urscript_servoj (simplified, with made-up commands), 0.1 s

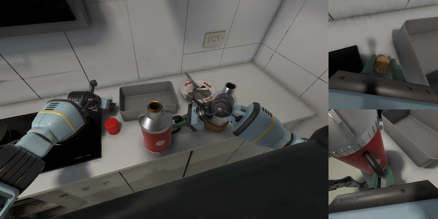R joints 35 46 -33 111 -109 60 -29, 455 -171 101, 31 64 -71, 90 -43 0, 14. L joints 73 11 -60 39 -120 41 -10, 716 124 42, 54 -33 -77, -51 -86 1, 41. Torso joints 490. Base. Head -16 49. Camera 124 -21 610, 63 -18 -76, -27 -96 0
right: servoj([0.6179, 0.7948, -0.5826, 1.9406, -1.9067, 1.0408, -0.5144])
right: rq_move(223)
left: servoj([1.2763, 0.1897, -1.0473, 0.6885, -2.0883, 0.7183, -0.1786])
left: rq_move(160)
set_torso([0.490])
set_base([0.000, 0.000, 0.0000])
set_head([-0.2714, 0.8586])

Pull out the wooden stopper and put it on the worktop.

right: servoj([0.6176, 0.7933, -0.5837, 1.9421, -1.9148, 1.0384, -0.5117])
right: rq_move(255)
left: servoj([1.2755, 0.1882, -1.0471, 0.6849, -2.0875, 0.7150, -0.1814])
left: rq_move(111)
